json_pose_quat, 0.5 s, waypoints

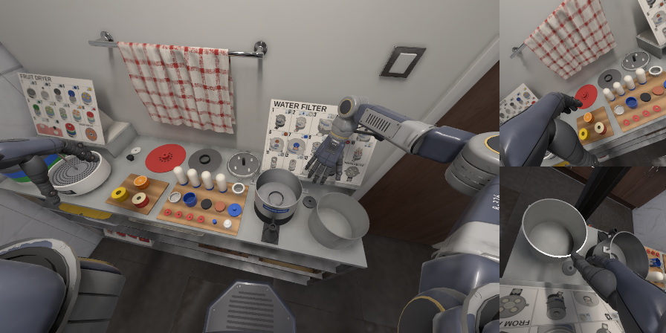R 568 -257 986, 33 -19 -92, -78 50 -38, 23, tips 69 88 86, 31 121 115, 5 130 121, -20 123 116, -44 103 100. L 309 433 1179, 0 0 -100, -100 0 0, 96, tips 15 12 123, 21 -106 124, 4 -106 125, -13 -107 122, -28 -104 102. Base. Head 5 50. Camera 110 8 1499, 64 6 -77, 9 -100 0
{"right": {"position": [0.568, -0.257, 0.986], "rotation": [0.101, -0.471, 0.860, -0.167], "gripper": 0.023, "thumb": [0.069, 0.088, 0.086], "index": [0.031, 0.121, 0.115], "middle": [0.005, 0.130, 0.121], "ring": [-0.020, 0.123, 0.116], "little": [-0.044, 0.103, 0.100]}, "left": {"position": [0.309, 0.433, 1.179], "rotation": [0.002, 0.707, -0.707, 0.000], "gripper": 0.096, "thumb": [0.015, 0.012, 0.123], "index": [0.021, -0.106, 0.124], "middle": [0.004, -0.106, 0.125], "ring": [-0.013, -0.107, 0.122], "little": [-0.028, -0.104, 0.102]}, "base": [0.000, 0.000, 0.000], "head": [0.088, 0.873]}

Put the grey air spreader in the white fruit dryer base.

{"right": {"position": [0.533, -0.263, 0.973], "rotation": [0.026, -0.252, 0.967, -0.041]}, "left": {"position": [0.309, 0.434, 1.180]}, "head": [0.090, 0.870]}
